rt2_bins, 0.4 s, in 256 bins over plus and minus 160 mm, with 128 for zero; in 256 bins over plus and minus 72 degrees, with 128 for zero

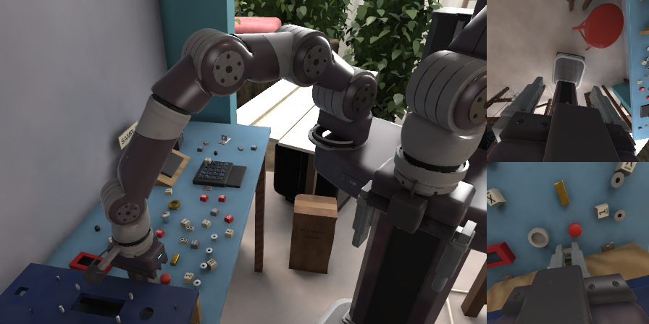R 515 -322 17, -1 1 -100, -39 92 1, 17. L 332 56 250, 0 0 -100, 0 -100 0, 94. Base. Camera 690 123 585, -61 -59 -53, -69 72 -1

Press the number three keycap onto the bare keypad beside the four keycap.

0 127 128 144 128 128 128 221 128 128 128 128 128 128 0 128 128 128
